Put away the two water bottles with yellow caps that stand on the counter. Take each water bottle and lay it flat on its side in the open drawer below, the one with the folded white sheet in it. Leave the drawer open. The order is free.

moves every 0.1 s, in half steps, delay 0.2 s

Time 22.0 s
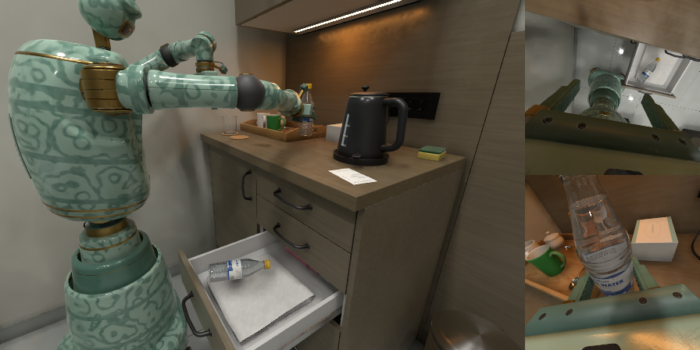C518 R551527522550533580585500447062e488499415 L447513494500600500553500415110e398459547

R499494498
hold
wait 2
R483496472499500502500
R469496441497500503500
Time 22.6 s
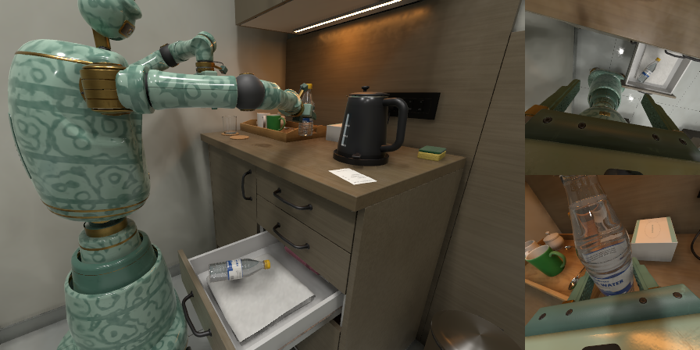C518 R551527522550533580585500447062e488499415 L448513494500600500553500415110e398459547

R460494416496502505500
R450498405495506511500
R447500402491508516500
R447500402488510520500
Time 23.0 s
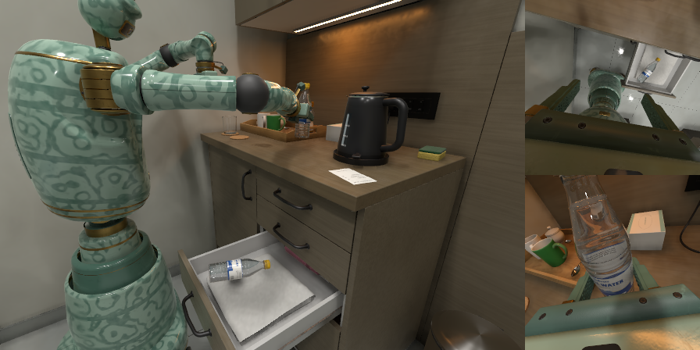C518 R544527508550537578584501446062e491499401 L448513494500600500553500415110e398460547

R447502402485510523500
R447502400485510525500
R448502398485512523500
R446502399485512523500
